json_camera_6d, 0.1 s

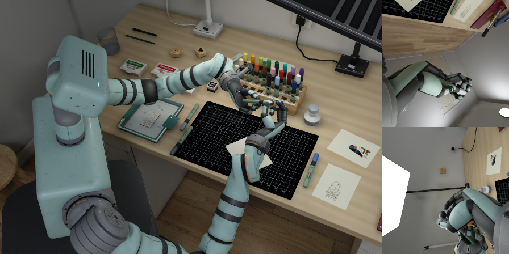R 221 -74 1151, -5 -100 3, 85 -2 52, 1, tips 15 29 91, 15 50 91, 5 36 63. L 186 -73 1224, 46 11 -88, -2 -99 -14, 5, tips 13 -31 104, 17 -49 105, 4 -48 104. Camera 1195, -10 -65 -75
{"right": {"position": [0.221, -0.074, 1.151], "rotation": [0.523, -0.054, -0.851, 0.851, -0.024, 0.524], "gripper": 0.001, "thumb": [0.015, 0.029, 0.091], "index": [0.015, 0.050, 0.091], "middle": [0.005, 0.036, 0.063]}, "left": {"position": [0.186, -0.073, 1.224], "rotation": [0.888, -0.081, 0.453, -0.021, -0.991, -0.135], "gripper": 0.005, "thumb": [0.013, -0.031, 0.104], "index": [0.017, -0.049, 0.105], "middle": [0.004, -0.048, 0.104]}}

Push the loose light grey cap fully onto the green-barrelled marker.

{"right": {"position": [0.220, -0.074, 1.153], "rotation": [0.523, -0.054, -0.851, 0.851, -0.024, 0.524], "gripper": 0.000, "thumb": [0.014, 0.029, 0.091], "index": [0.014, 0.050, 0.091], "middle": [0.005, 0.036, 0.063]}, "left": {"position": [0.186, -0.073, 1.223], "rotation": [0.888, -0.080, 0.452, -0.021, -0.991, -0.134], "gripper": 0.000, "thumb": [0.015, -0.048, 0.098], "index": [0.017, -0.038, 0.101], "middle": [0.004, -0.043, 0.102]}}
